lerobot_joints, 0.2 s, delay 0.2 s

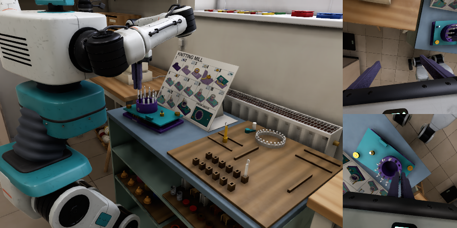R joints 102 4 -101 85 -78 81 -125, 431 46 871, 1 0 -100, -41 91 0, 7. L joints -22 128 32 108 125 -83 34, 399 324 1007, 0 0 -100, 0 -100 0, 128. Torso joints 286. Base. Camera -358 -750 1236, 73 55 -41, 61 -79 1
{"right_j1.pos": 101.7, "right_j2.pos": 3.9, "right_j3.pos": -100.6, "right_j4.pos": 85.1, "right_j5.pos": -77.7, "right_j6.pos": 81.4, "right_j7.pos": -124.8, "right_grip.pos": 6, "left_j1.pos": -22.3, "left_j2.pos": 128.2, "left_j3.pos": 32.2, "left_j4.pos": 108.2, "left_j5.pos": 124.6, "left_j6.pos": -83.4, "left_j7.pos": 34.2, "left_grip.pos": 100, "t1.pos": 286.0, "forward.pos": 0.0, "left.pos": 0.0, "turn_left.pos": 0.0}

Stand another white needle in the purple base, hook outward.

{"right_j1.pos": 101.5, "right_j2.pos": 3.9, "right_j3.pos": -100.8, "right_j4.pos": 85.1, "right_j5.pos": -77.9, "right_j6.pos": 81.1, "right_j7.pos": -124.6, "right_grip.pos": 0, "left_j1.pos": -22.3, "left_j2.pos": 128.2, "left_j3.pos": 32.2, "left_j4.pos": 108.2, "left_j5.pos": 124.6, "left_j6.pos": -83.4, "left_j7.pos": 34.2, "left_grip.pos": 100, "t1.pos": 286.0, "forward.pos": 0.0, "left.pos": -0.1, "turn_left.pos": 0.0}
